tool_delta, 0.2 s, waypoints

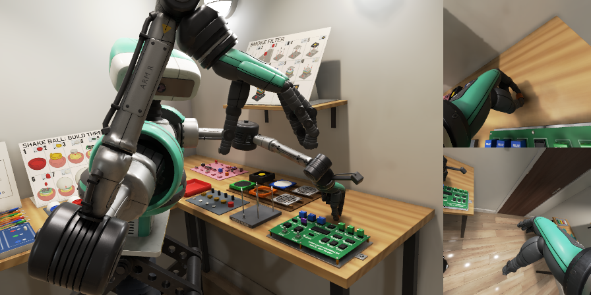R 54 102 471, 0 100 -1, 100 0 6, 96, tips 15 -12 123, 21 106 124, 4 106 125, -13 107 122, -28 104 102. L 328 466 985, 4 100 6, -59 7 -80, 3, tips 15 -34 125, 16 -61 126, 7 -44 67, -10 -42 60, -21 -40 54. Base. Camera 486, -2 21 98, 100 9 0

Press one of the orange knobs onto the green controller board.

R500500500 L500500502500500500497t501495499i501505499m500500499r500500500l500500500 B500500500
